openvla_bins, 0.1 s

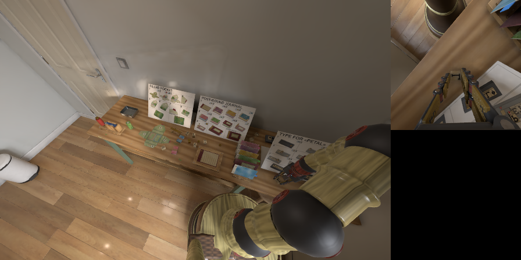R 559 330 861, -1 59 81, -46 -72 52, 30. Base. Camera 928, 0 -59 -81

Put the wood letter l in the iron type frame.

127 123 123 128 127 127 50 128 128 128
